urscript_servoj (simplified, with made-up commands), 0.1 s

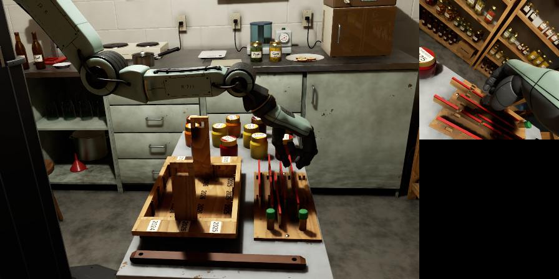R joints -14 28 66 4 -54 -6, 746 200 80, 4 2 -100, 94 33 4, 12, tips 20 41 149, 31 72 150, 8 72 150, -13 48 80. Torso joints 749. Base. Camera 952 -715 531, -40 83 -38, 91 42 -5
servoj([-0.2452, 0.4829, 1.1501, 0.0742, -0.9508, -0.1120])
rq_move(229)
set_thumb([0.020, 0.041, 0.149])
set_index([0.031, 0.072, 0.150])
set_middle([0.008, 0.072, 0.150])
set_ring([-0.013, 0.048, 0.080])
set_torso([0.749])
set_base([0.000, 0.000, 0.0000])

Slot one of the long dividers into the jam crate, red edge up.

servoj([-0.2455, 0.4825, 1.1312, 0.0742, -0.9280, -0.1133])
set_ring([-0.013, 0.049, 0.080])
set_base([0.000, 0.000, -0.0001])
